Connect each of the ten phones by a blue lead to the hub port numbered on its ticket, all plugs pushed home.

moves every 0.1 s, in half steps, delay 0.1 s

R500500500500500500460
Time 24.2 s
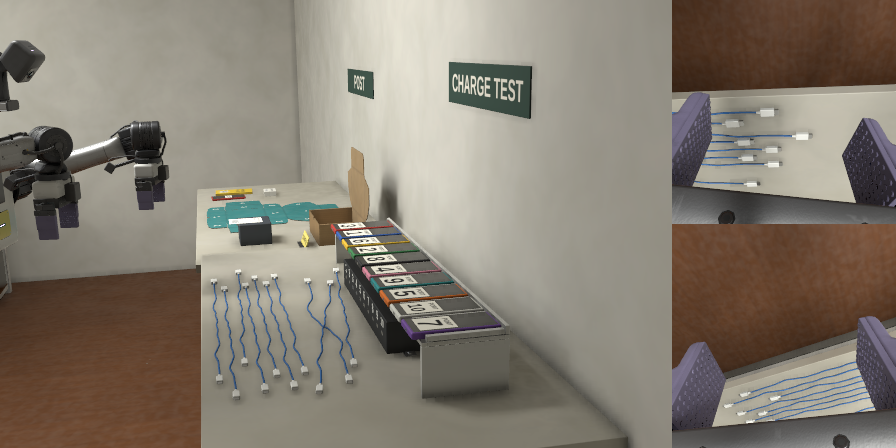C513 R351591637500600500506500600094e286558589 L373600746500600500506500600094e349566823

R500500500500500500460 L494496505
R500500500500500500460 L486490512
L472478523
R500500500500500500460 L460468536
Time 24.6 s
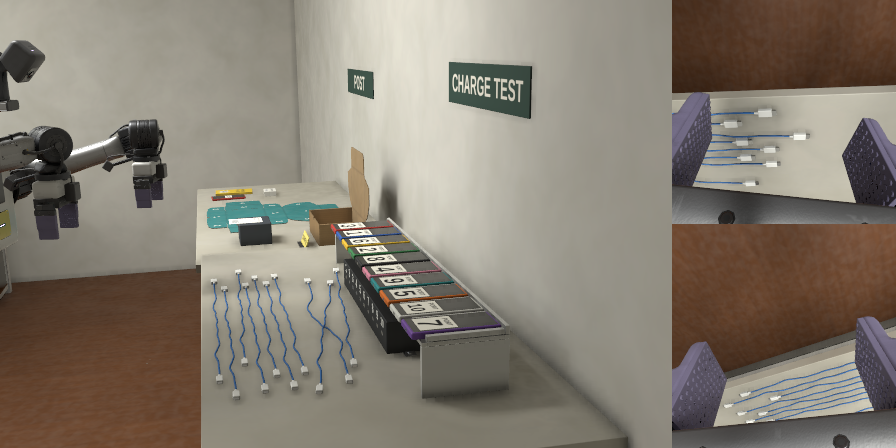C513 R351591637500600500506500600083e286558589 L370597749500600500506500600094e347565826

R500500500500500500460 L446458547
R500500500500500500460 L438450555
R500500500500500500460 L433446557
L430444559
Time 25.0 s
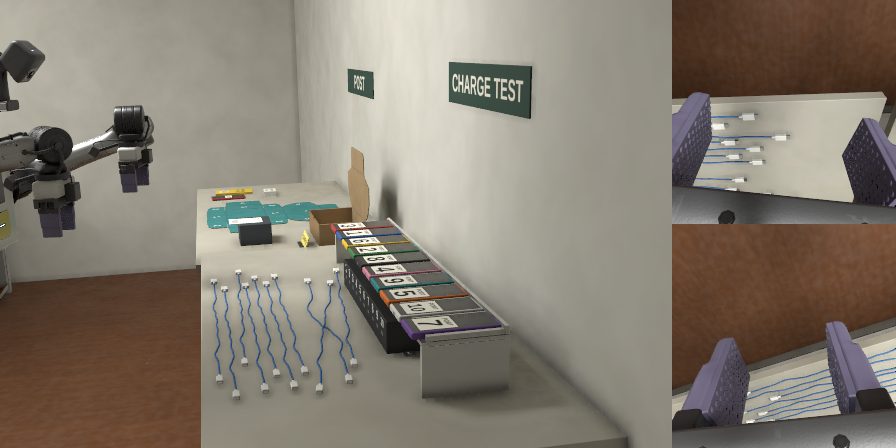C513 R351591637500600500506500600047e286558589 L357587760501600500506500600094e340561837

L430444560e448468555
L430446560e435454558
L435450556e439462551
L444454548e453478540
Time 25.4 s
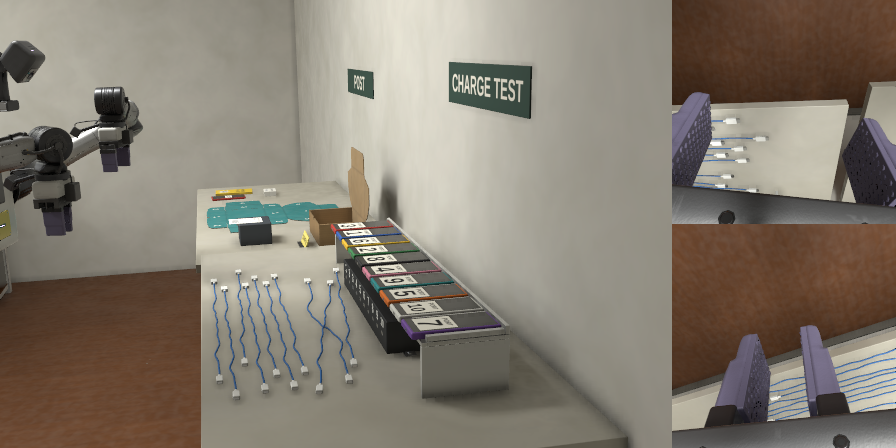C513 R351591637500600500506500600025e286558589 L343576772501600500506500600094e327553849

R500500500 L456464537
L470476524
L483488514
L494494505
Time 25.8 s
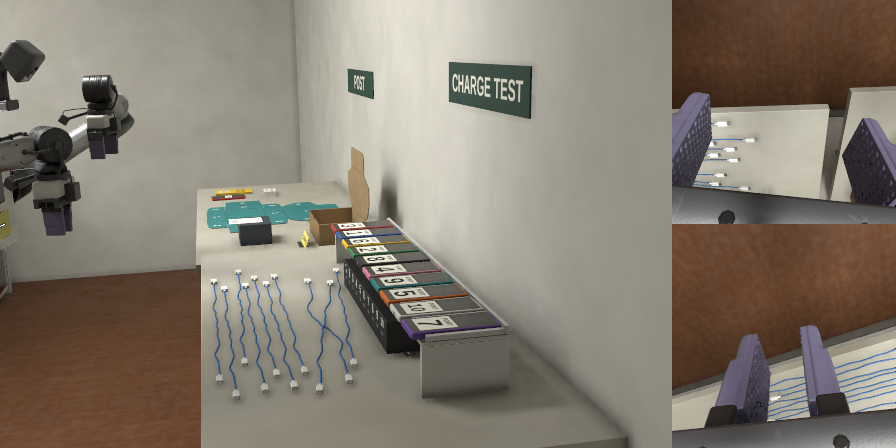C513 R351591637500600500506500600025e286558589 L335570778500600500506500600094e322552854

hold
hold
hold
B503500500
B510500500
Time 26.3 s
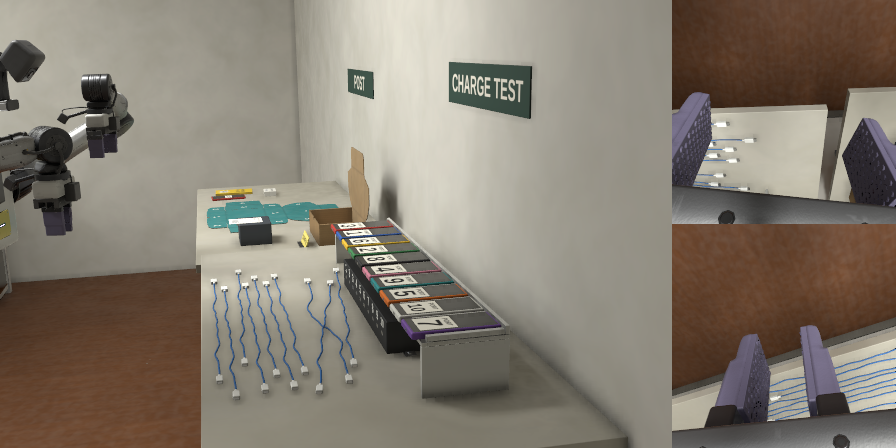C513 R351591637500600500506500600025e287558589 L335570778500600500506500600094e322551854

B519500500
B529500500
B538500500
B546500500
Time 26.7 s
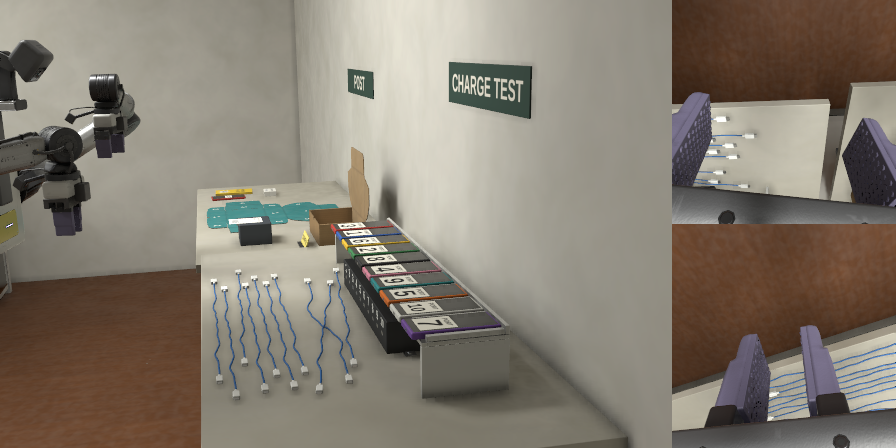C513 R360591636500600500506500600025e298558588 L345570778500600500506500600094e334551853

B553500500
B558500501
B563500501
B566500500
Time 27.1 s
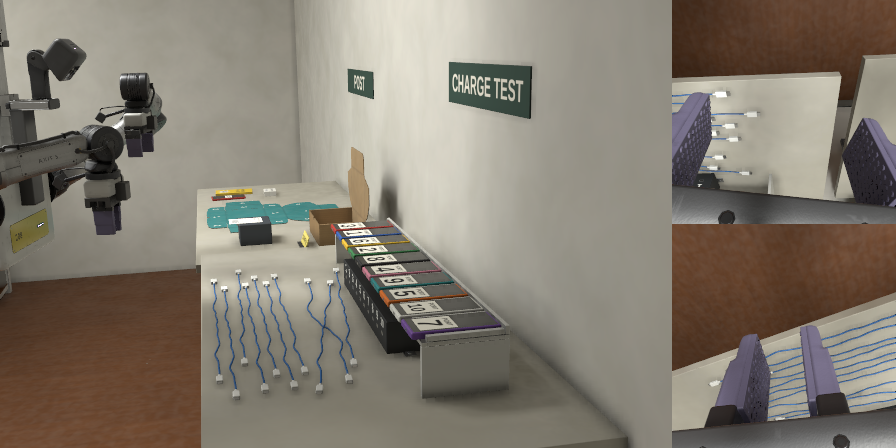C513 R384591635500600500506500600025e323558587 L368570776500600500506500600094e358551852

B568500500
B569500500
B568500500
B566500500
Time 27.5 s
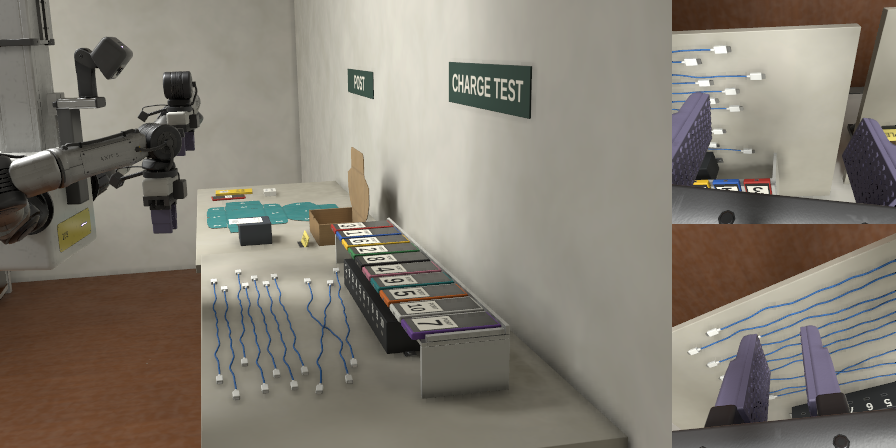C513 R414591633500600500506500600025e353558585 L398570775500600500506500600094e388551850

B562500501
B557500501
B551500500
B543500500
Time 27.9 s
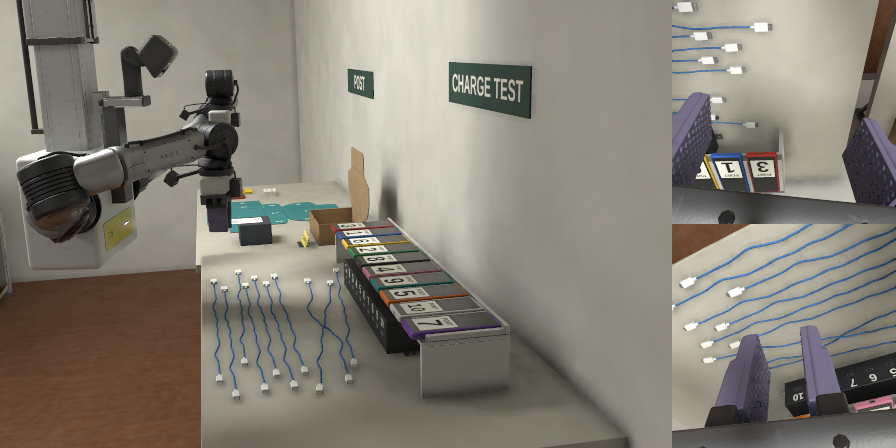C513 R441591632500600500506500600025e378558583 L425570773500600500506500600094e413551849

B535500500
B524500500
hold
hold
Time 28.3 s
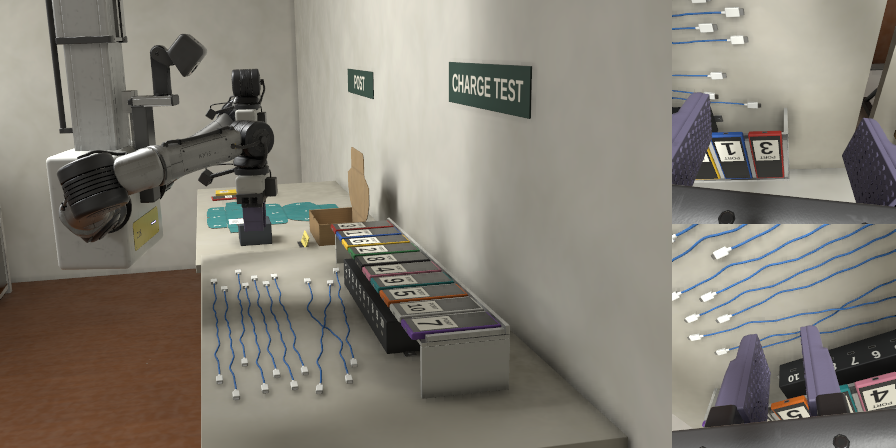C513 R455591631500600500506500600025e389558583 L439570772500600500506500600094e424551848

hold
hold
hold
hold
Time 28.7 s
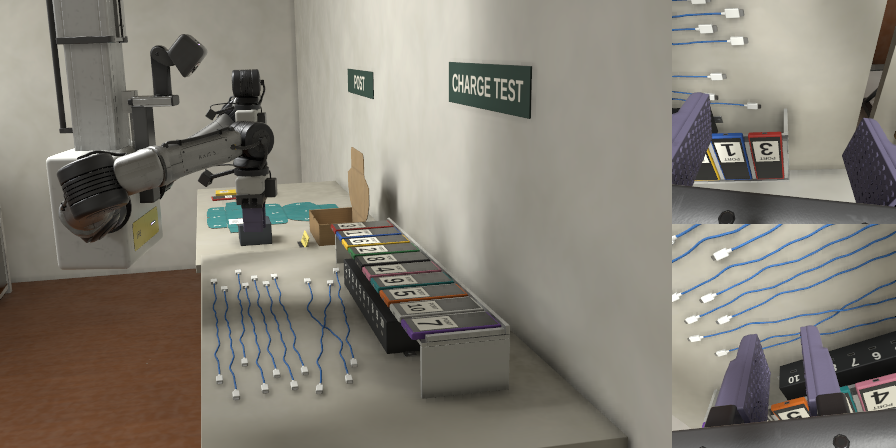C513 R453591631500600500506500600025e389558583 L437570772500600500506500600094e424551848

hold
hold
hold
hold
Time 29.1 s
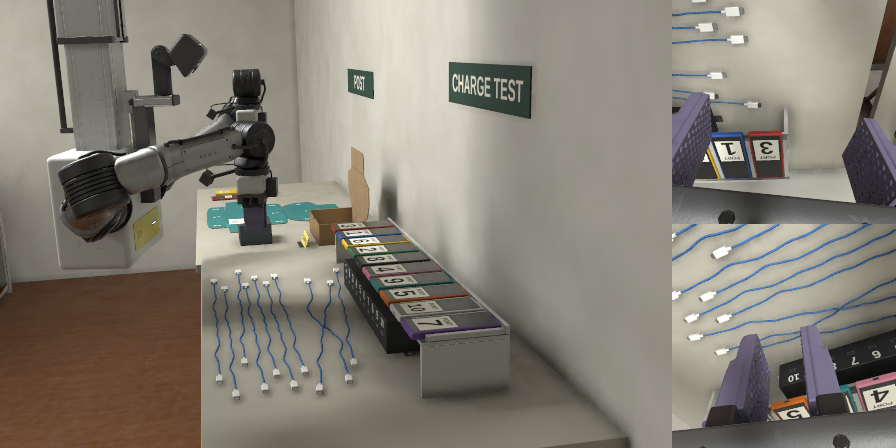C513 R454591631500600500506500600025e389558583 L437570772500600500506500600094e424551848

R502500501
R504502501499498498500
R512502502498498493500
R520502504497496491500
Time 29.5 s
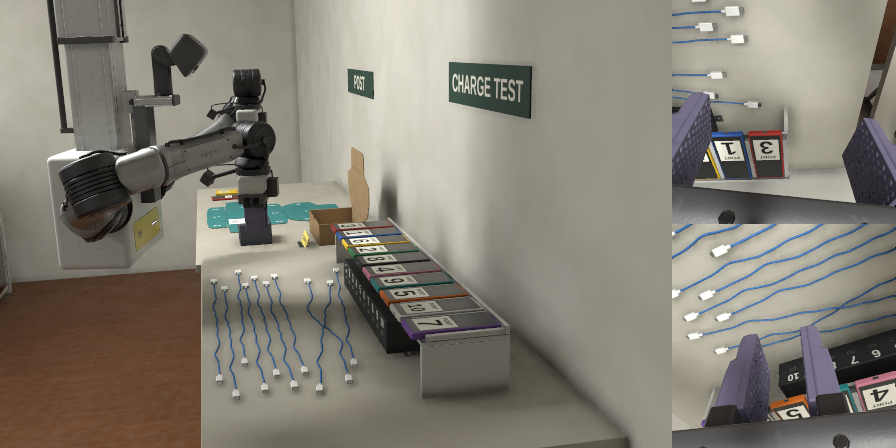C513 R454591631502600499505501600025e389558583 L438570772500600500506500600094e424551848

R528502504495494488500
R536504506494492484500
R541504508492490479500
R547502510490488476500
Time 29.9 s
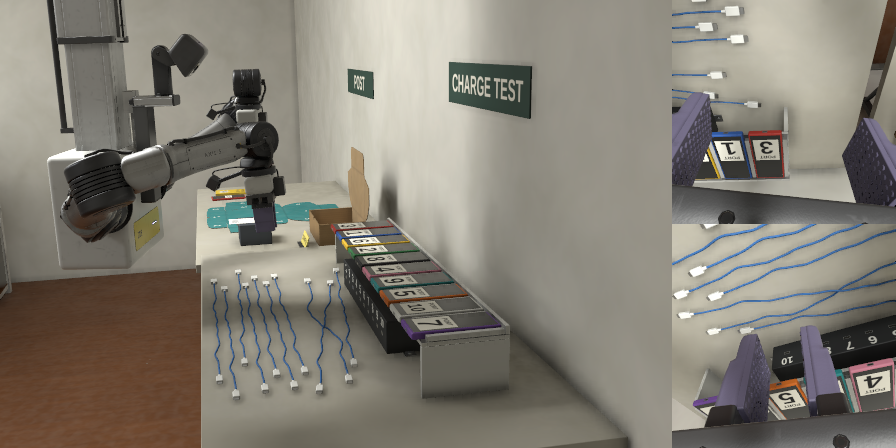C513 R461592632512599496501504600025e392557584 L438570772500600500506500600094e424551848

R554500514489484474500
R562498516488482471500e521486515
R567496522486478469500
R569492527484474464500
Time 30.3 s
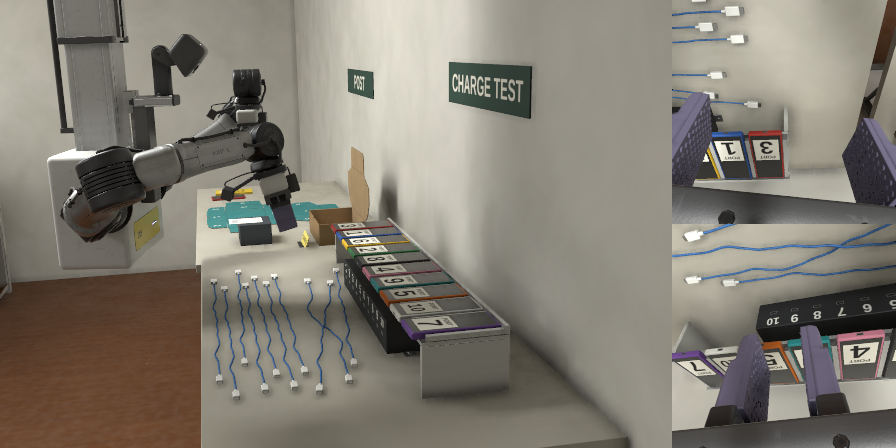C513 R474592635533594490490514599025e397555587 L438570772500600500506500600094e424551848

R573490534482470461500
R575486543480466461500
R574480553479460458500e533492522
R572476565477454458500e534490525
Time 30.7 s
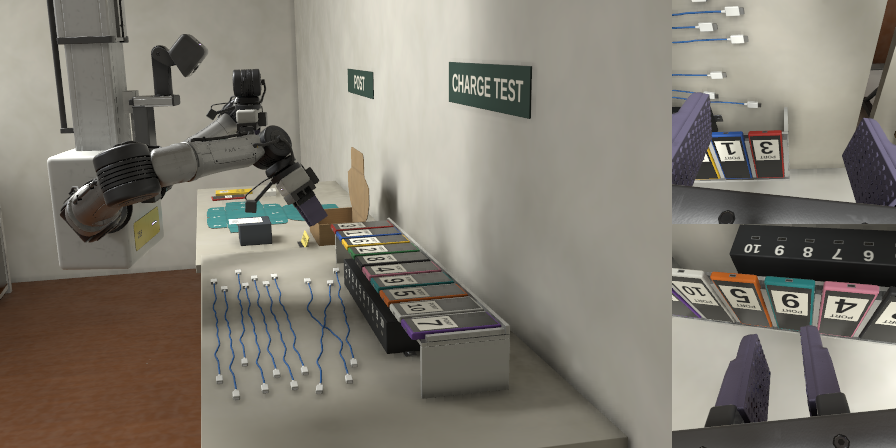C513 R489589644560579489474532591025e404554592 L438570772500600500506500600094e424551848

R566476578475450457500e538494528
R561474591473446457500e540500528
R550472605472442454500e541500531
R538474618472438454500e542500533
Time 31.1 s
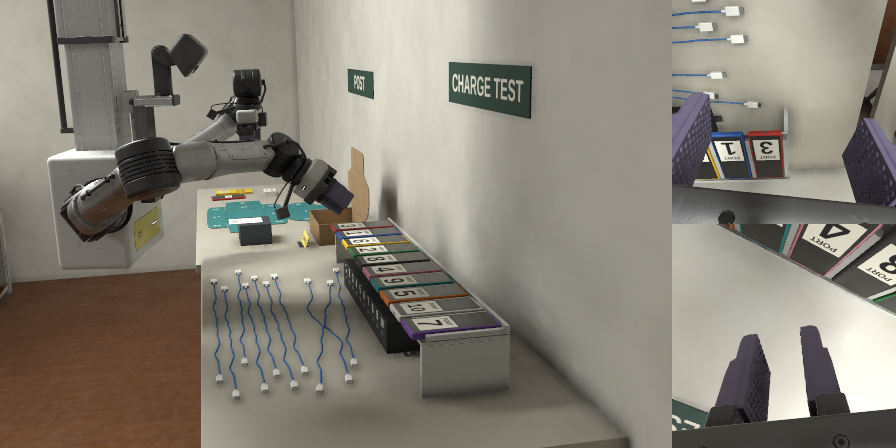C513 R503584661583555504457559568025e413553598 L438570772500600500506500600094e424551848

R524474628472436454500e542502535
R509474636473434452500e542502540
R493476644474432453500e541502539
R475482647473430457500e541502544
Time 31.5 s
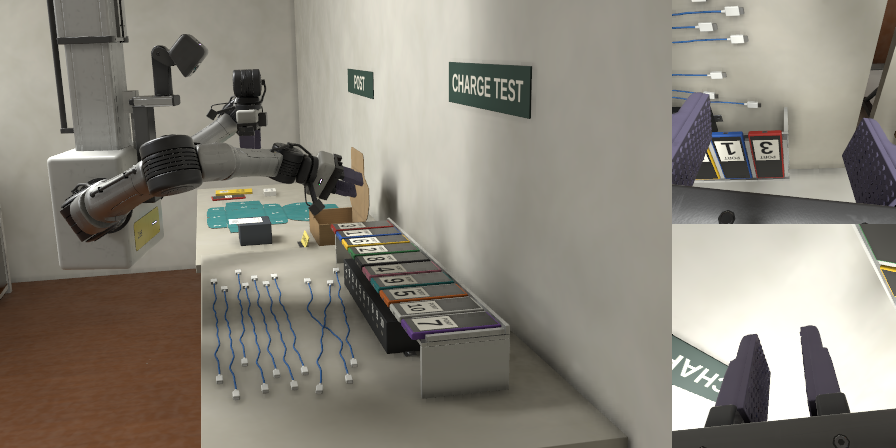C513 R508578689588529537459585531025e422553607 L438570772500600500506500600094e424551848

R459490646473430458500e539500545
R441500643472428460500e538500547
R426516637470428462500e538502549
R417530625467426463500e537504551
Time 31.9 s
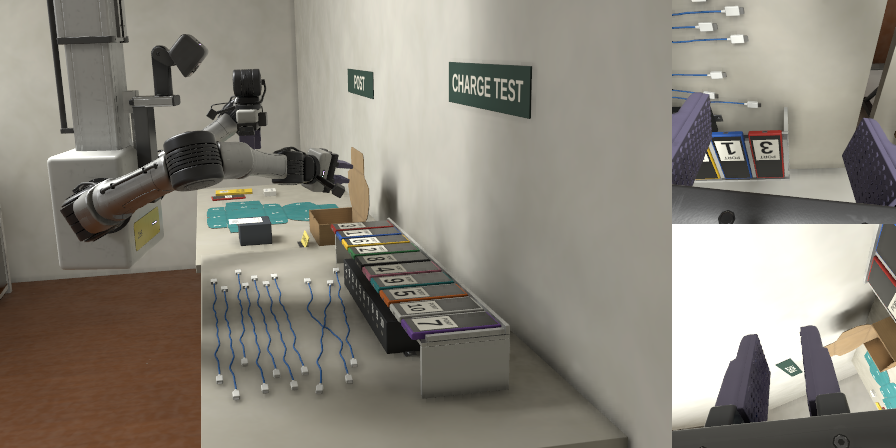C513 R498577720565517574480598495025e431552617 L438570772500600500506500600094e424551848

R408546612462426466500
R405560595460430467500
R406572578458432467500e532510553
R410582563454434465500e530510555
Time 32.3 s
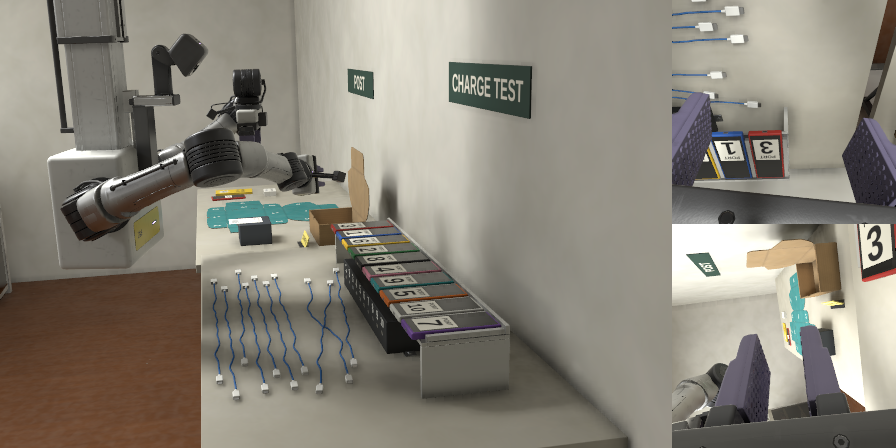C513 R478588743525530592516592466025e438554629 L438570772500600500506500600094e424551848

R420588545451438467500e527510556
R431590529451442467500e525512556
R443588516450446464500e523512555
R457586506451450462500e521512556
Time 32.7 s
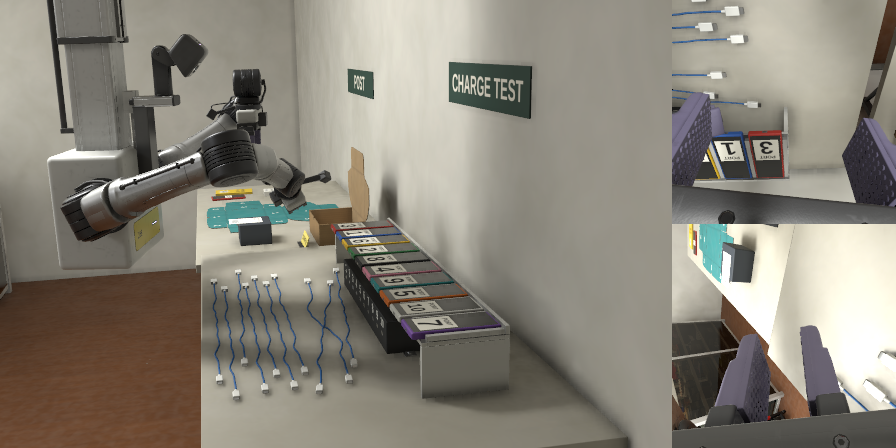C513 R461607752496559580557567453025e443556641 L438570772500600500506500600094e424552848

R473582498451454460500e519512556
R487576494453460461500e517512555
R498566493456464460500e514512552
R509554492458468458500e512514552
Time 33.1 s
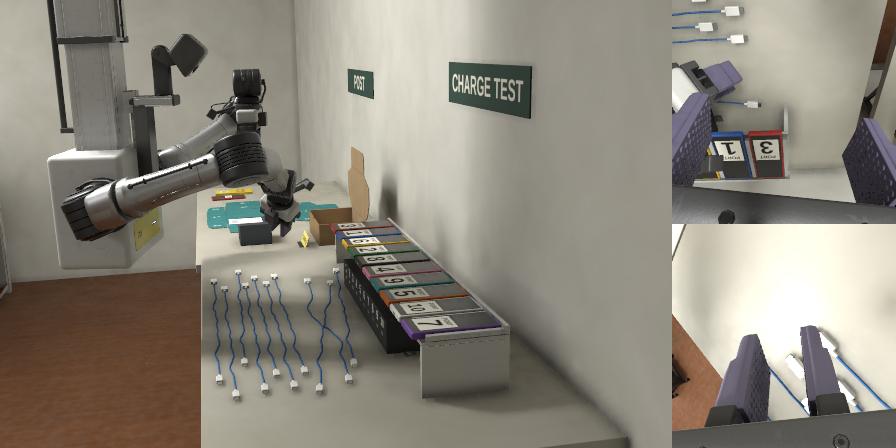C513 R456624752495585552586530459025e447559653 L438570772500600500506500600094e424551848

R516542494460472459500e510512551
R521532498463476458500e508512550
R525524501466480459500e507512548
R529516502470482460500e505514545
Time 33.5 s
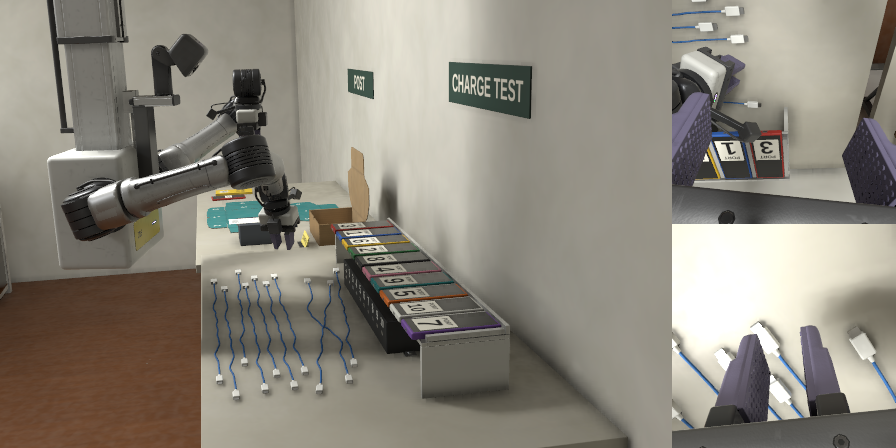C513 R460633751516595526596490475025e449562663 L438570772500600500506500600094e424552848

R530508505475484459500e503508540
R529500509478488460500e503512540
R526494512482490463500e502512536
R523492515483492466500e501510532
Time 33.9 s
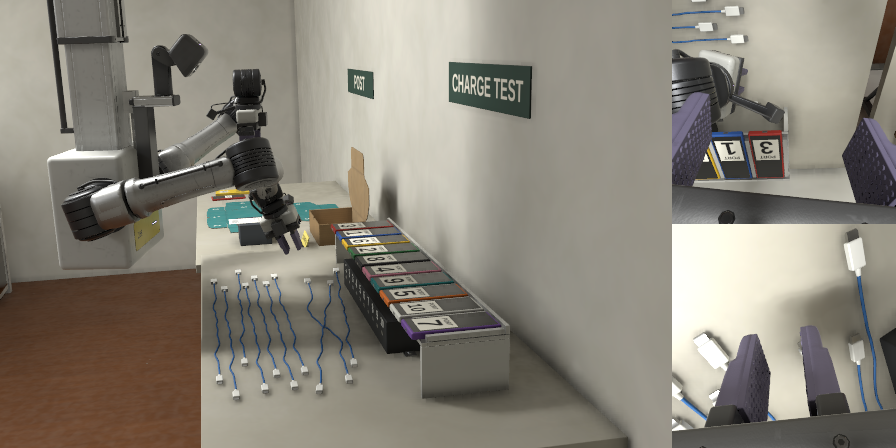C513 R467634752542590512591459490025e450564671 L438570772500600500506500600094e424551848

R519488514486494469500e500508529
R517486513490494472500e500510527
R515486513490496476500e499508523
R511486512492498479500e499508523
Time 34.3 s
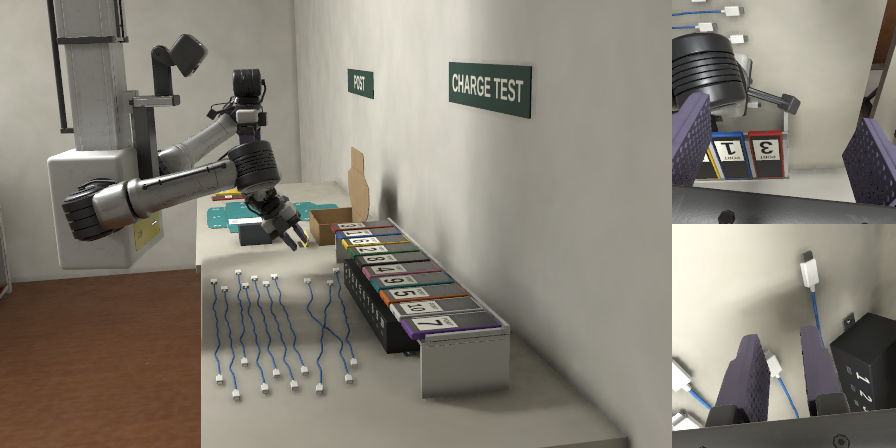C513 R471632755561579506579439500025e450566677 L438570772500600500506500600094e424551848

R507488511495498482500e499506516
R505490510498498485500e499502510
R504494507497498489500e500504508
R503494505
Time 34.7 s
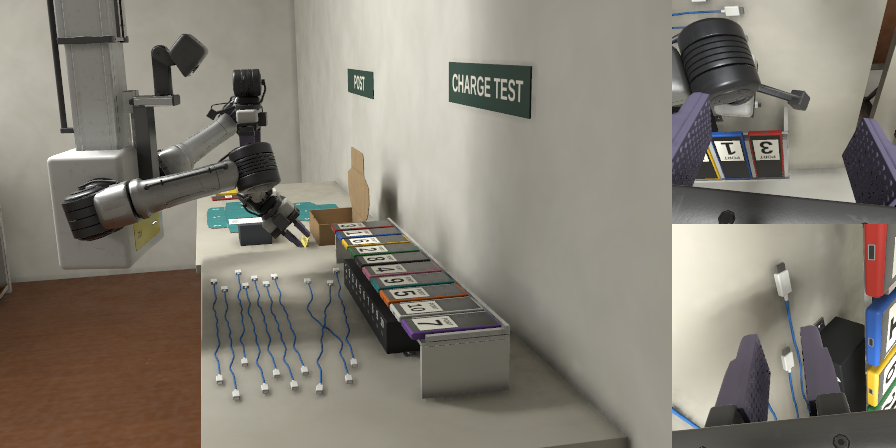C513 R472629758570571504571430503025e449567680 L438570772500600500506500600094e424552848

R501496502499500498500
hold
hold
R506510502
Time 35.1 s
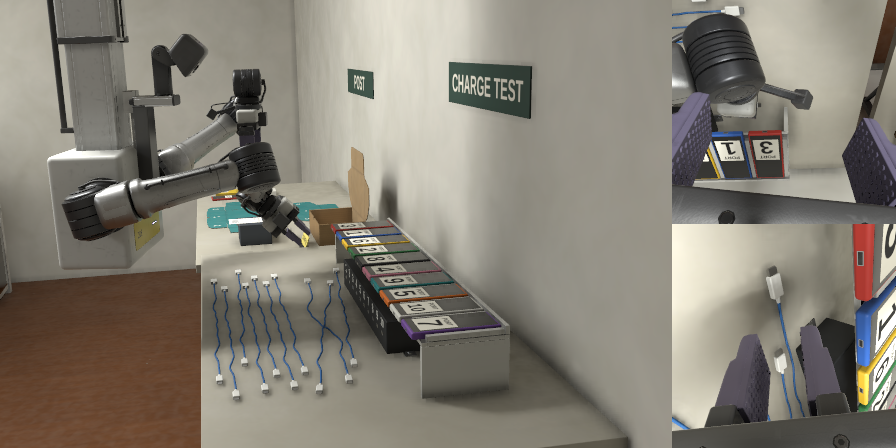C513 R473629758572570504569428504025e449567681 L438570772500600500506500600094e424551848

R512520502
R520534504
R528544504
R532548505
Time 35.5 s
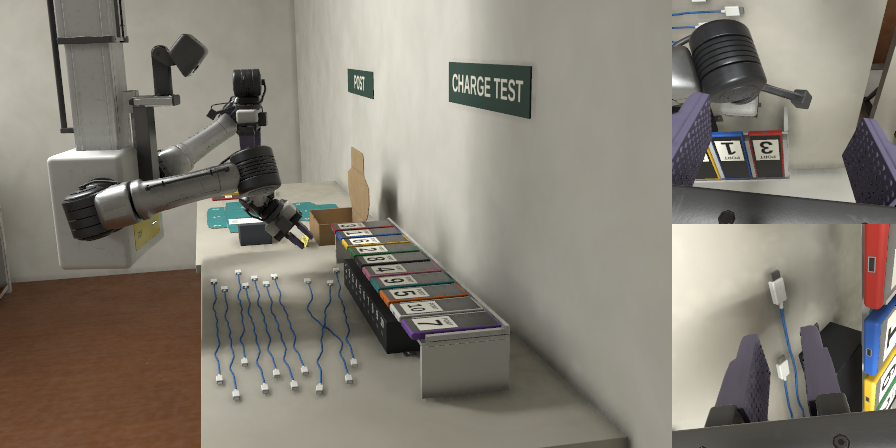C513 R476634759572570504570428504025e450572682 L438570772500600500506500600094e424551848

R530546505
R524536503
R514526502
R506512502502498499500
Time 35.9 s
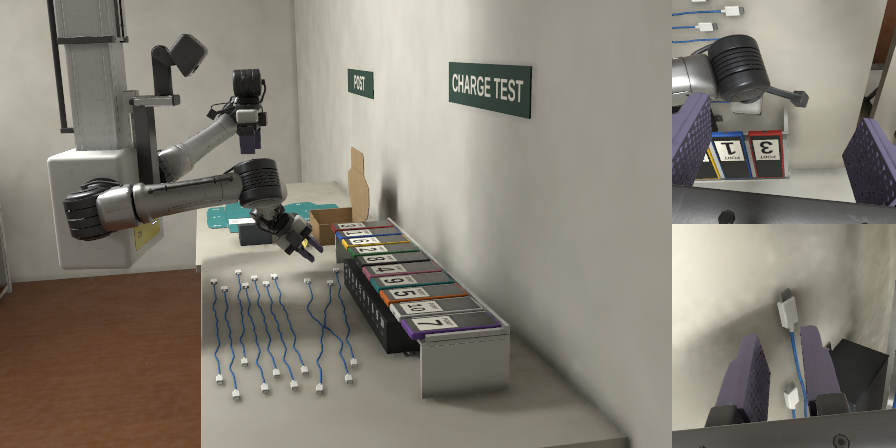C513 R482643759572570503570428504025e451578683 L438570772500600500506500600094e424551848

hold
R501500498500500500500
hold
R502500501500500500475
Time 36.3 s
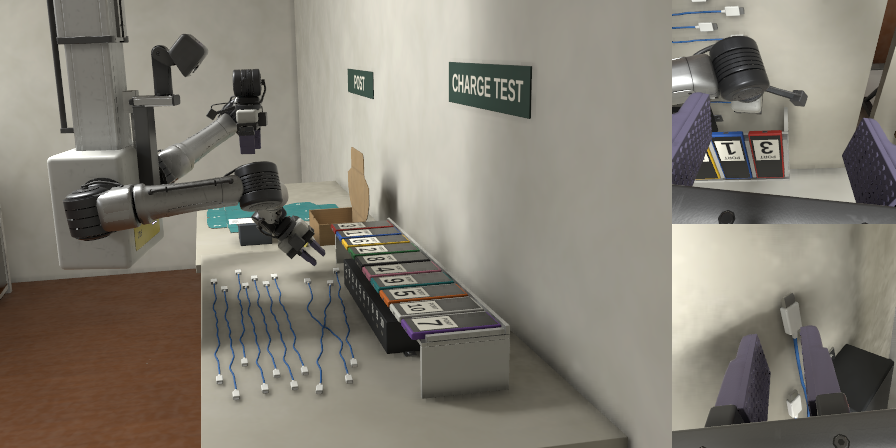C513 R482644759572569504569428504025e451578683 L438570772500600500506500600094e424551848

R509502498
R516506494
R521508492
R524510490
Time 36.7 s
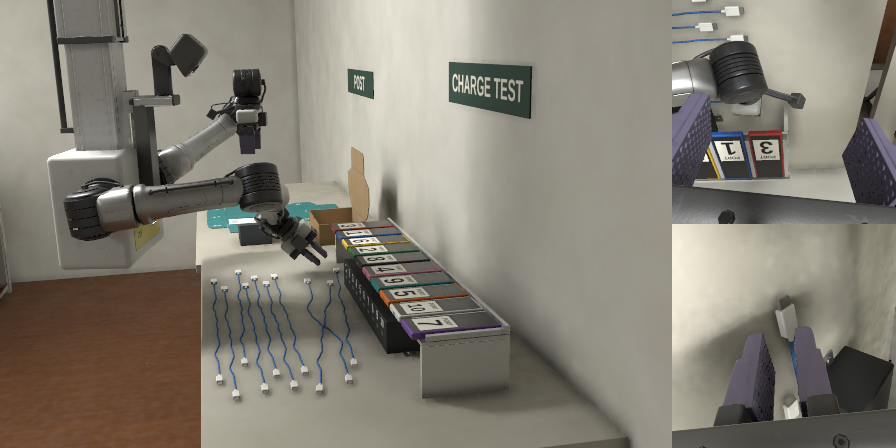C513 R485645759572569505569428504009e451579682 L438570772500600500506500600094e424551848

R526508491
R524508490
R525508493
R525508495
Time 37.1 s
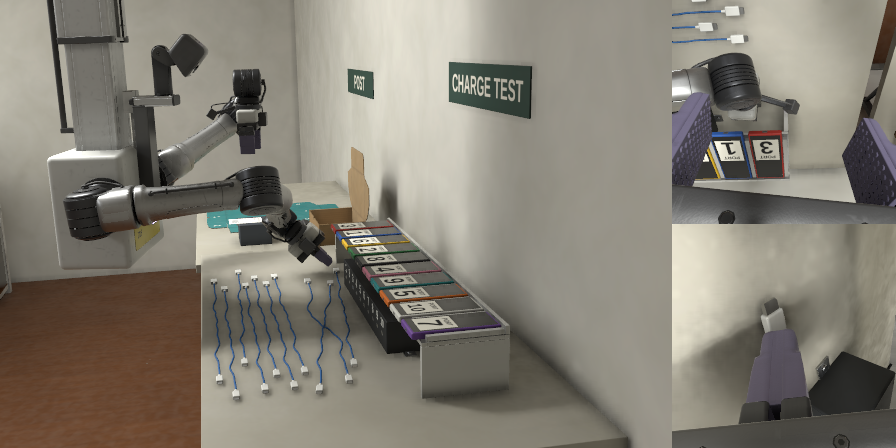C513 R491647757572569504569428504000e451581680 L438570772500600500506500600094e424551848

R526506497
R523506499
R515510500
R504514501
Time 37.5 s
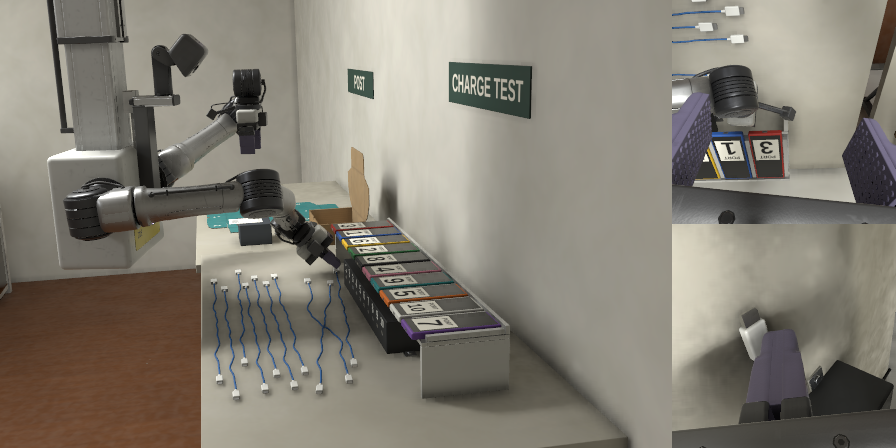C513 R495649756572569504569428504000e451583681 L438570772500600500506500600094e424551848

hold
R498502499
R490500499
R477500499
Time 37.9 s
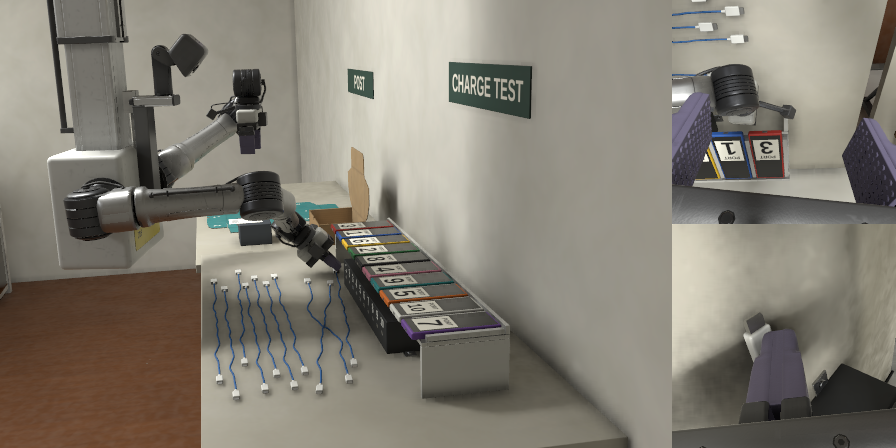C513 R495650756572569505569428504000e451583681 L438570772500600500506500600094e424551848

R467500499
R463500497
R461502499
R461500499e499490504
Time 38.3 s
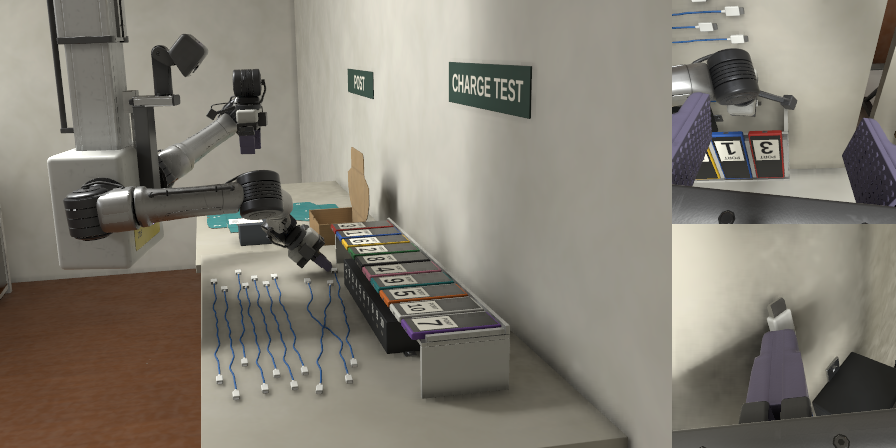C513 R487650756572569505569428504000e451583680 L438570772500600500506500600094e424551848

R463500499
R463500497
R465500498
R473498498
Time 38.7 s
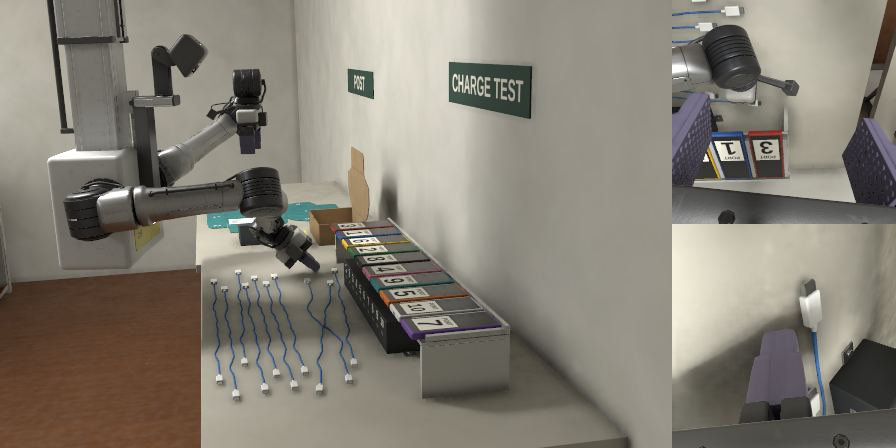C513 R479650755572569505569428504000e451581680 L438570772500600500506500600094e424552848

R485486500
R496474501499500502500
R501474502499498510500
R501480504500496521525
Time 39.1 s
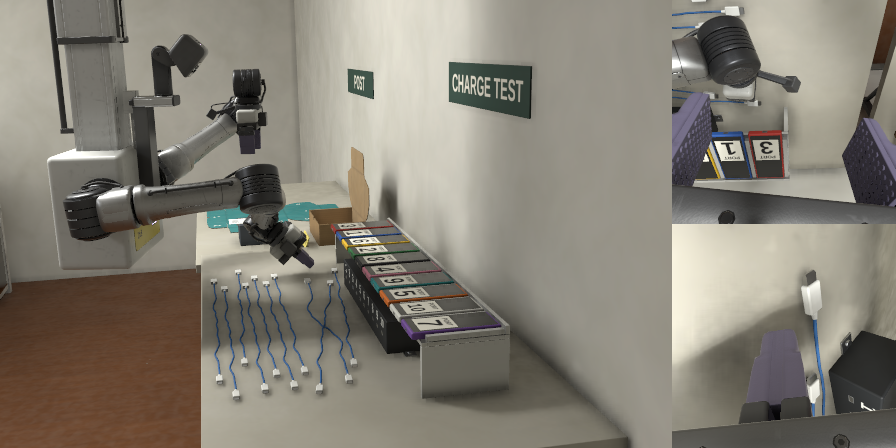C513 R477646756570572505571430504000e451578679 L438570772500600500506500600094e424552848

R500484506499492531500
R500484506500490535500
R500484506499490537500
R500486506499492537500
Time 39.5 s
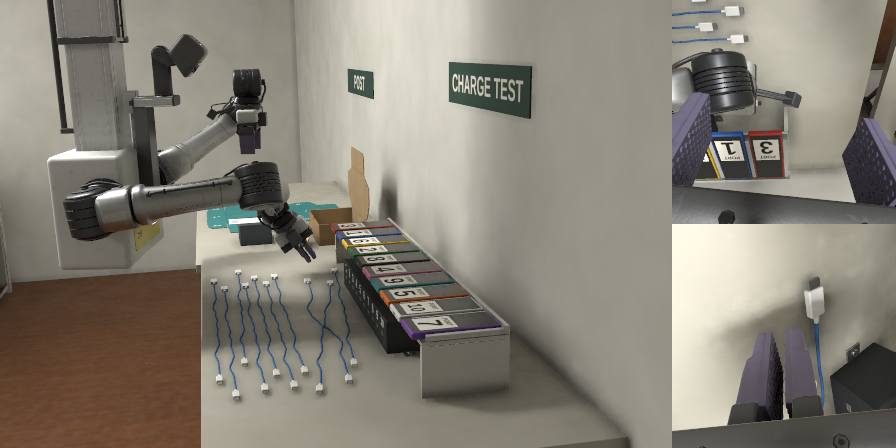C513 R477642757549587508586450510016e451577675 L438570772500600500506500600094e424552848

R500486508499492537500
R498484508499490537500
R498484508499490537500
R500484506500490535500
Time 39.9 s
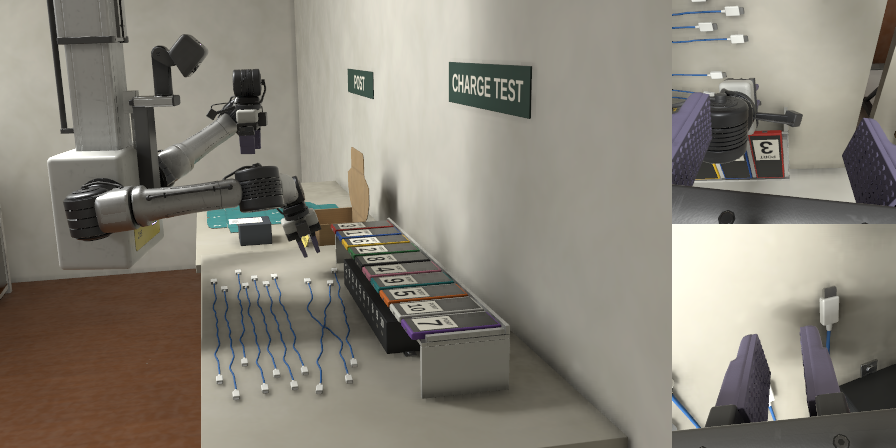C513 R477639759522597510596476516025e452579675 L438570772500600500506500600094e424552848

R498484506500492534500
R498486506500494529500
R499490504500494521500
R499494502500496513500
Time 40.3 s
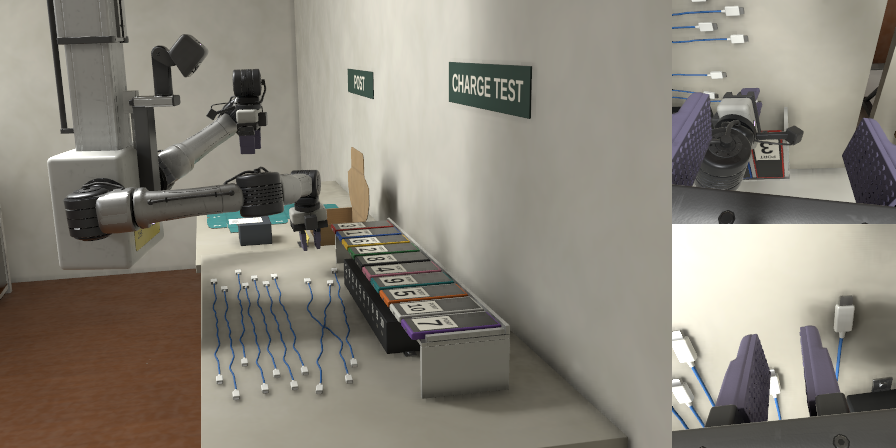C513 R476636760500599511598497522025e452582677 L438570772500600500506500600094e424552848

R500498500500498506500
R500500500
hold
hold
R496498499499502496500
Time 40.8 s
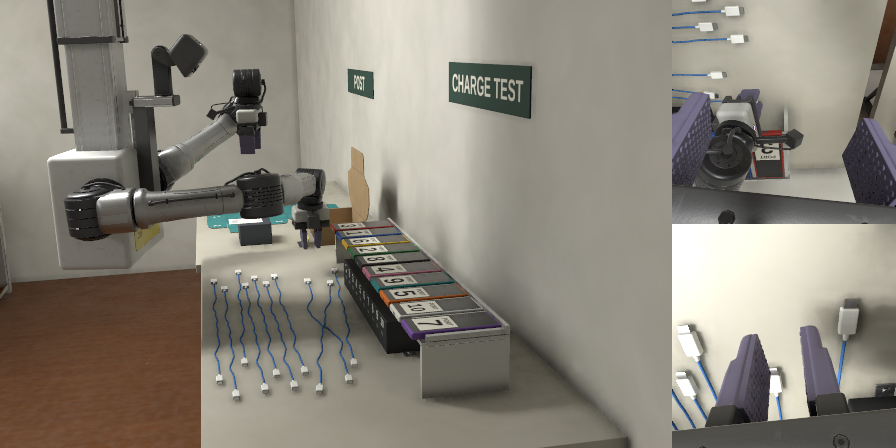C513 R476635760497599511597500522025e452583677 L438570772500600500506500600094e424552848

R492496498499502489500
R490496497501504484500
R490498497501506477500
R493502496500506471500
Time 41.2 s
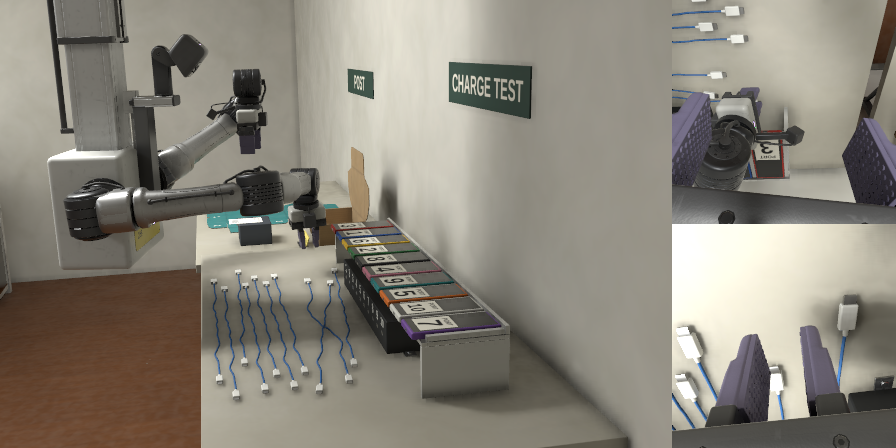C513 R475635759507599511598491520025e452579675 L438570772500600500506500600094e424552848

R497508497500508466500
R502510499500508465500
R506512500502508465500
R510514501502508465500
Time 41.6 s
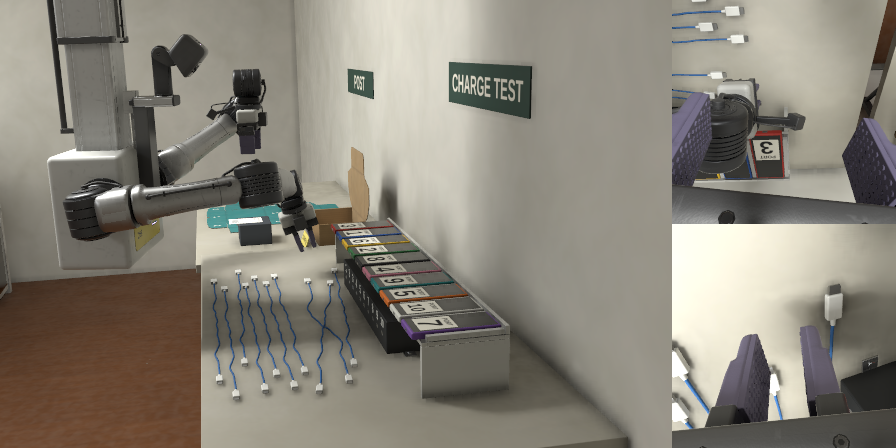C513 R475636759532594510593467515025e451575675 L438570772500600500506500600094e424552848

R513516500500508465500
R516518501500508465500
R518518501502506465500
R518518503501506469500e497502524
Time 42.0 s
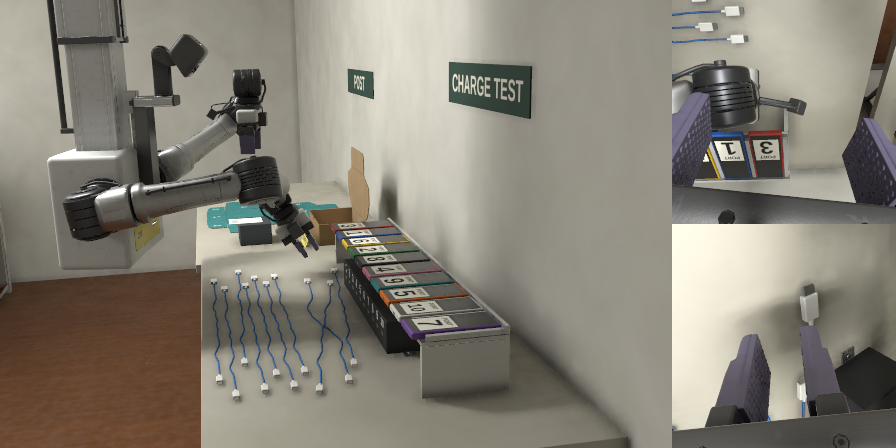C513 R478640759557582508582443509025e451575679 L438570772500600500506500600094e424552848

R516516501500506473500
R512512502500504479500
R508510500502502488500
R504506499500502494500
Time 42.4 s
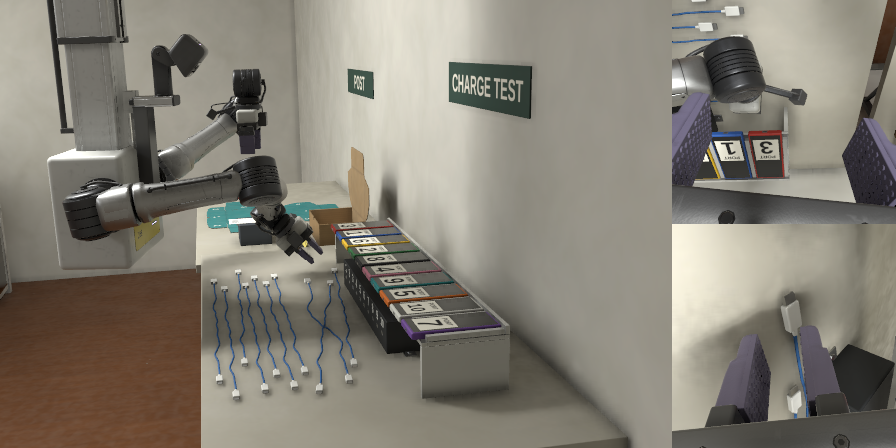C513 R481643759571570506570429506025e450576683 L438570772500600500506500600094e424552848

hold
R500500500500500500500
hold
R500500500500500500475
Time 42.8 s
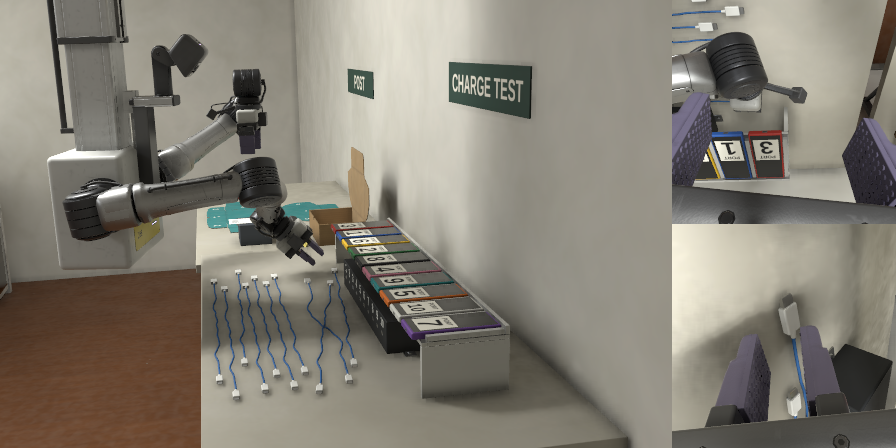C513 R481644759572569506569428506025e450576683 L438570772500600500506500600094e424552848

R507504498
R516506494
R523508492
R523508492
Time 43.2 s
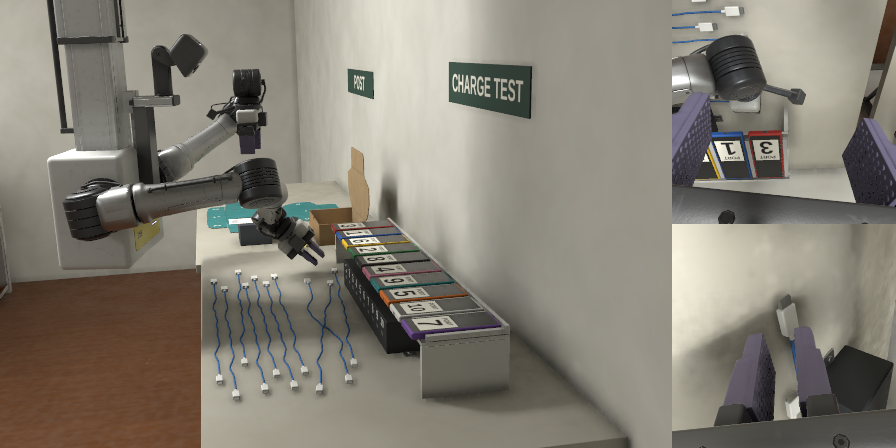C513 R483644758572569506569428506009e451577682 L438570772500600500506500600094e424552848

R523510492
R523510492
R525508493
R525508495
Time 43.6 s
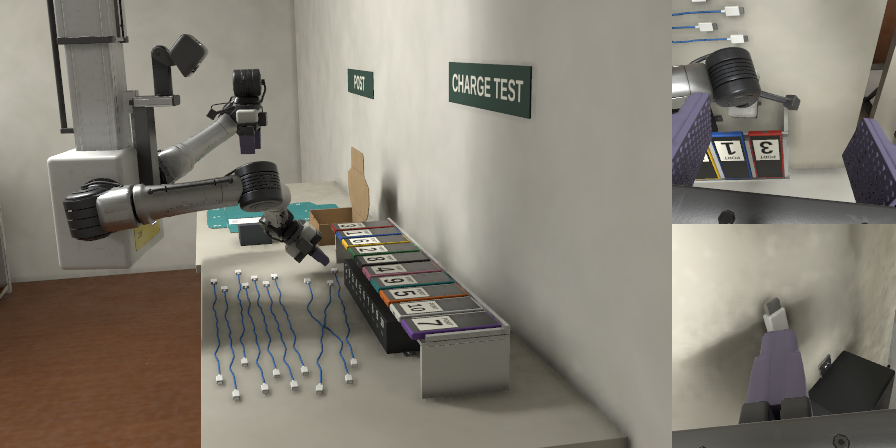C513 R489647757572569506569428506000e451579681 L438570772500600500506500600094e424552848

R526508497
R525506501
R514508502
R504512501
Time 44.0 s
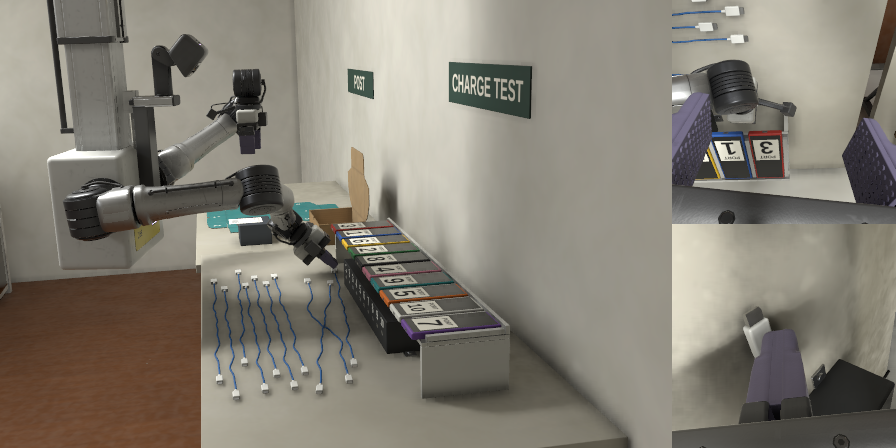C513 R494648757572569506569428506000e451581681 L438570772500600500506500600094e424552848

R500510500
R498504499
R490500499
R478500498
